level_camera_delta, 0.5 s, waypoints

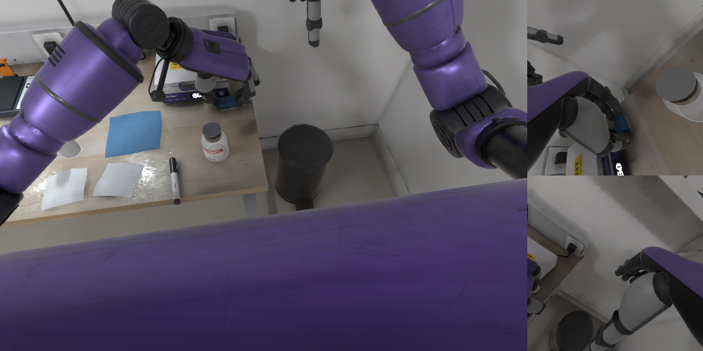R 108 435 748, 0 100 0, -15 0 99, 168, tips 26 -18 216, 37 182 218, 7 183 219, -22 184 213, -49 181 180. L -105 629 642, -7 96 28, -97 0 -24, 49, tips 27 -44 218, 42 -119 220, 11 -119 219, -17 -70 116, -38 -68 104. Camera 663, 0 86 51, 100 0 0

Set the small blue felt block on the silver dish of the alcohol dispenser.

R500500500 L500503500501500500482t501488498i499507499m499506499r500500495l501499495
